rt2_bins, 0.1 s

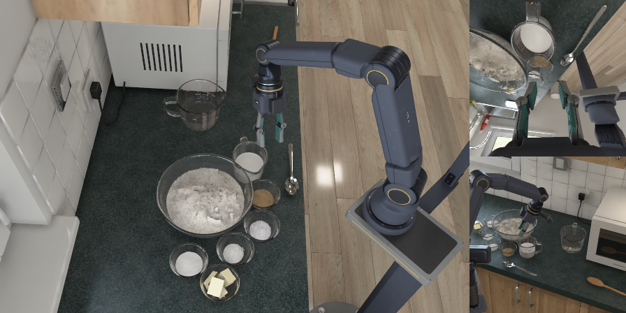R 431 120 181, -35 21 -91, -35 -93 -8, 40. Camera -53 741 1182, 41 -42 -81, -68 -74 4

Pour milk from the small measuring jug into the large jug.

0 133 125 117 131 134 122 149
